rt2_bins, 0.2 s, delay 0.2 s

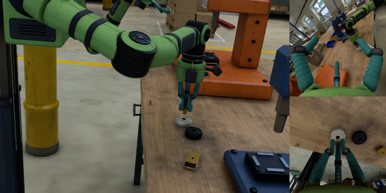R 501 -125 63, 0 0 -100, 80 -61 0, 17. L 419 143 349, 48 -88 -7, -88 -47 -10, 102. Camera 312 -1116 481, 6 93 -37, 100 -3 9

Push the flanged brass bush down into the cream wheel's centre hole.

0 128 128 123 128 128 128 225 128 128 128 128 128 128 0
